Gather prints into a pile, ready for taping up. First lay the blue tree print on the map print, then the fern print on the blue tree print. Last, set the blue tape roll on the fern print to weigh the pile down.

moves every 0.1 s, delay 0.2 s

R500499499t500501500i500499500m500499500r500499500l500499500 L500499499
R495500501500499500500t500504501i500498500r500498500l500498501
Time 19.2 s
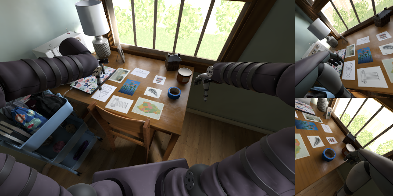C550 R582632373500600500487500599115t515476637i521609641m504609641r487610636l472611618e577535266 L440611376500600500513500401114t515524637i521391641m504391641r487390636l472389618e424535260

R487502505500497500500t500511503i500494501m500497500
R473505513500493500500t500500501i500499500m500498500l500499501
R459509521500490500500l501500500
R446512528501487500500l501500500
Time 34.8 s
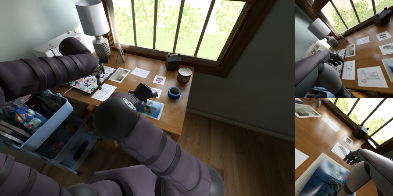C549 R502667387502600499534500594114t515478638i521607640m504606641r487607636l472605621e483558288 L436609378500600500513500401114t515524637i521391641m504391641r487390636l472389618e420534263

R506492517500475501500
R506495516500471500500
R506497516500470501500
R506498518500469501500
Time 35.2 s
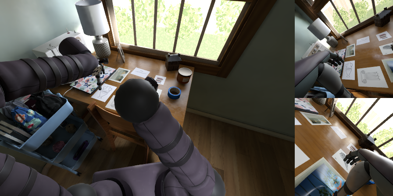C549 R504663394502600499502501600114t515478638i521607640m504606641r487607636l473604621e497550296 L436609378500600500513500401114t515524637i521391641m504391640r487390636l472389618e420534263

R506499519500470501500
R506499519500472501500
R506499517500475501500
R505499515500478501500
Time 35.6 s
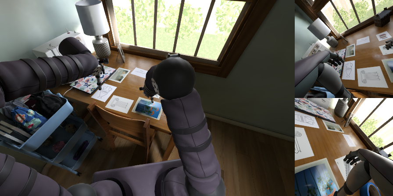C550 R509665398502600499471501596114t515478638i521607640m504606641r487607636l473604621e524547306 L440611376500600500513500401114t515524637i521391641m504391641r487390636l472389618e424535260

R504498513500481501500
R503498511500483501500e570515523
R504498511500485501500
R504499511500485501500
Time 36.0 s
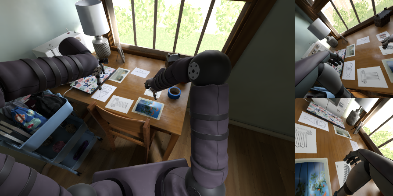C550 R510665403502600500448501585114t515478638i521607640m504606641r487607636l473604621e548550314 L440611376500600500513500401114t515524637i521391641m504391641r487390636l472389618e424535260

R504499512500483502500
R504499513500480501500e557540521
R505500514500477502500e549545521
R504500515500474501500e542551522
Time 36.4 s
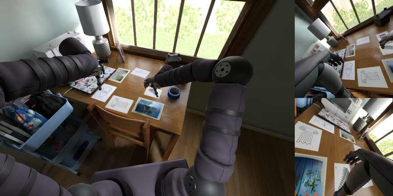C550 R512665407502600500432501573114t515478638i521607640m504606641r487607636l473604621e570561321 L440611376500600500513500401114t515524637i521391641m504391641r487390636l472389618e424535260

R504502516500473501500e535556523
R505503519500475501500e524556523
R506506521500479501500e511550522
R505509520500483501500
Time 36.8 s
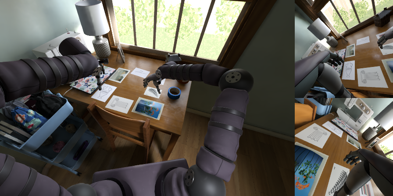C550 R513666413501600500413501550114t515478638i521607640m504606641r487607636l473604621e582578328 L440611376500600500513500401114t515524637i521391641m504391641r487390636l472389618e424535260

R504510516500487501500
hold
hold
hold
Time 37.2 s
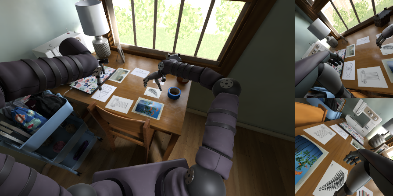C550 R515670419500600500406500534114t515478638i521607640m504606641r487607636l473604621e583591334 L440611376500600500513500401114t515524637i521391641m504391641r487390636l472389618e424535260

hold
hold
hold
hold
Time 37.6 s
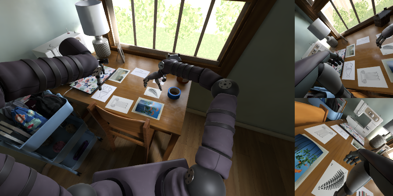C550 R515669419500600500406500534114t515478638i521607640m504606641r487607636l473604621e583591334 L440611376500600500513500401114t515524637i521391641m504391640r487390636l472389618e424535260

hold
R499499499
hold
hold
hold
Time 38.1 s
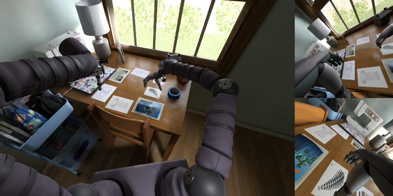C550 R515669419500600500406500534114t515478638i521607640m504606641r487607636l473604621e583591334 L440611376500600500513500401114t515524637i521391641m504391641r487390636l472389618e424535260

R500505499
R500511499
R500520499
R500524500
R500523500
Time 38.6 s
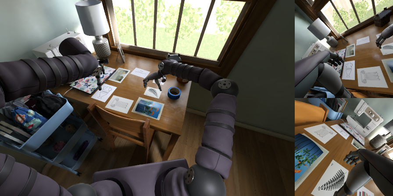C550 R515672419500600500406500534114t515478638i521607640m504606641r487607636l473604621e582592335 L440611376500600500513500401114t515524637i521391641m504391640r487390636l472389618e424535260

R500519500
R500514499
R500510499
R499506499
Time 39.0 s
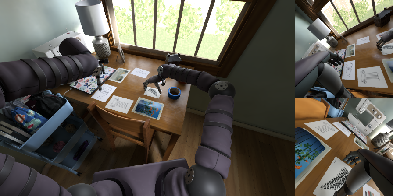C550 R515680419500600500406500534114t515478638i521607640m504606641r487607636l473604621e582596336 L440611376500600500513500401114t515524637i521391641m504391641r487390636l472389618e424535260

hold
Rm500502501
Rt500501500
hold
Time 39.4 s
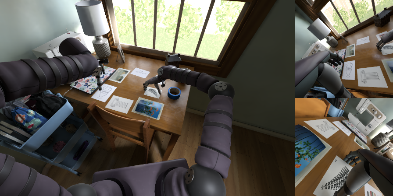C550 R515681420499600501406499534114t515477638i521607640m504605640r487607636l473604621e582597336 L440611376500600500513500401114t515524637i521391641m504391641r487390636l472389618e424535260

R500504498m499503501
R500505498
Rt500508502i500493500m499494501r500495500l500499499
Rt500518502i500487500m500487501r500489500l500490499
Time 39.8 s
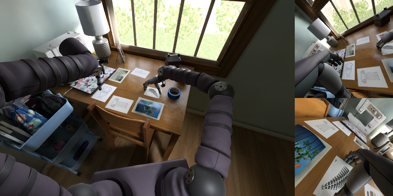C550 R515681420499600501406498534114t515477638i521607640m504605640r487607636l473604621e582597336 L440611376500600500513500401114t515524637i521391641m504391641r487390636l472389618e424535260

Ri500487500r500489500
Rt500505501i500487501m500487501r500489500
Rt500496500i500487500m500488500r500488500l500493498
Ri500487500m500488500r500488500l500489500
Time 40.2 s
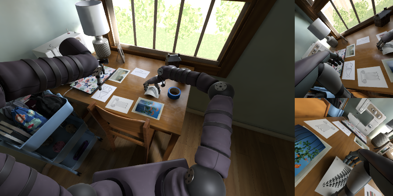C550 R514681420499600501406499534091t515490639i521595640m504596640r487596636l473594621e582596337 L440611376500600500513500401114t515524637i521391641m504391641r487390636l472389618e424535261

Ri500488500m500488500r500488500l500488500
Ri500487500m500488500r500488500l500488500
Ri500488500m500488500r500488500l500488500 L500499499
Ri500488500m500488500r500488500l500489500
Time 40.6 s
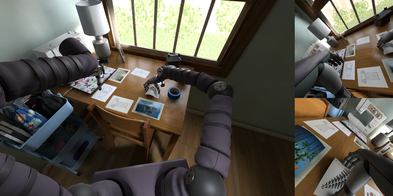C550 R514681420499600501406499534086t515484639i521585640m504584640r487581636l473582621e582596336 L440611376500600500513500401114t515524637i521391641m504391641r487390636l472389618e424535260

Ri500489500m500488500r500494500l500495500
Ri500489500m500495500r500496500l500497500
Rm500495500
Ri500496500
